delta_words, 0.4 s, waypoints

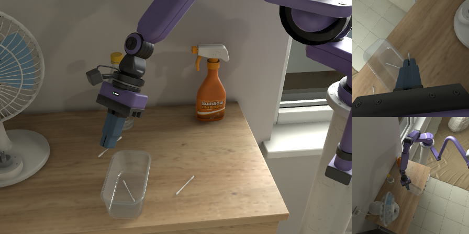R -146 514 643, -32 84 -43, -81 0 59, 1. Camera 624, 0 57 82, 100 0 0

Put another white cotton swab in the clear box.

R right 29 down 12 near 50 ccw 27 close 1
